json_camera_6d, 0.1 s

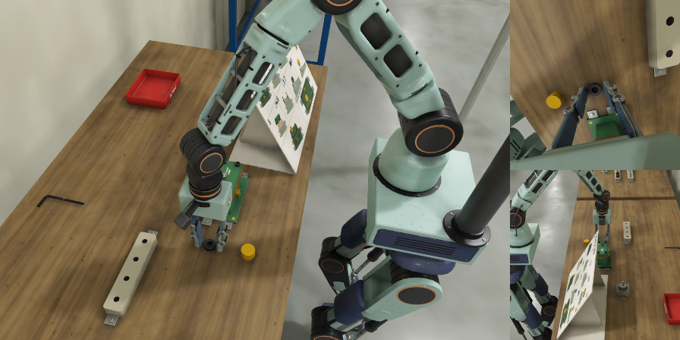R -105 161 944, -4 69 72, -98 -18 12, 39. Base. Camera 822, 3 -69 -72
{"arm": {"position": [-0.105, 0.161, 0.944], "rotation": [-0.217, 0.697, -0.683, -0.975, -0.182, 0.124], "gripper": 0.039}, "base": [0.000, 0.000, 0.000]}

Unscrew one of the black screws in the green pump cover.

{"arm": {"position": [-0.104, 0.147, 0.931], "rotation": [-0.259, 0.689, -0.677, -0.965, -0.213, 0.153], "gripper": 0.039}, "base": [0.000, 0.000, 0.000]}
